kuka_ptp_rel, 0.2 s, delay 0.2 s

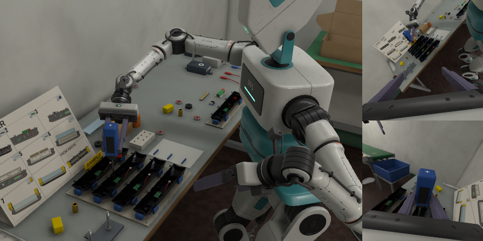R joints 94 37 -110 81 -17 30 -79, 599 -10 165, 26 86 -43, 96 -28 0, 42. L joints -21 68 62 112 120 -97 117, 350 381 288, 41 -62 -67, -91 -24 -34, 128. Torso joints 325. Base. Camera 641 1219 1009, -18 -84 -52, -98 20 3

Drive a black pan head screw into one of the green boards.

R: PTP_REL {A1 0.88, A2 0.17, A3 -0.21, A4 0.45, A5 -0.14, A6 0.05, A7 0.75}
R: GRIP(31.7)
L: PTP_REL {A1 0.02, A2 -0.10, A3 0.14, A4 0.07, A5 0.02, A6 -0.12, A7 0.05}
